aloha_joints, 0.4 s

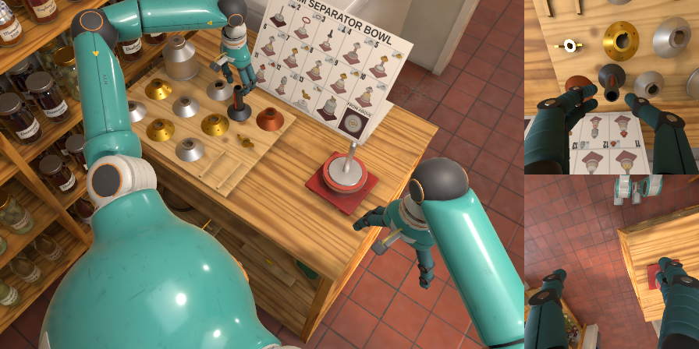R joints 151 82 -85 116 127 -100 -21, 386 -195 1075, 0 0 -100, 0 100 0, 126, tips 0 -75 146, 12 74 147, -12 74 147. L joints 147 95 -119 97 -70 82 121, 499 408 929, 0 0 -100, -12 99 0, 38, tips 0 27 146, 12 -28 147, -12 -27 147. Torso joints 369. Base. Camera 16 -271 1814, 34 40 -85, 77 -64 0
[2.560, 1.658, -2.084, 1.694, -1.220, 1.440, 2.118, 0.30, 0.000, 0.027, 0.146, 0.012, -0.028, 0.147, -0.012, -0.027, 0.147, 2.629, 1.435, -1.484, 2.031, 2.215, -1.747, -0.374, 1.00, 0.000, -0.075, 0.146, 0.012, 0.074, 0.147, -0.012, 0.074, 0.147, 0.369, 0.000, 0.000, 0.000]

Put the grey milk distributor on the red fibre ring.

[2.513, 1.655, -2.092, 1.714, -1.237, 1.383, 2.113, 0.17, 0.000, 0.018, 0.146, 0.012, -0.020, 0.147, -0.012, -0.020, 0.147, 2.630, 1.434, -1.484, 2.032, 2.215, -1.747, -0.374, 1.00, 0.000, -0.075, 0.146, 0.012, 0.074, 0.147, -0.012, 0.074, 0.147, 0.369, 0.000, 0.000, 0.000]
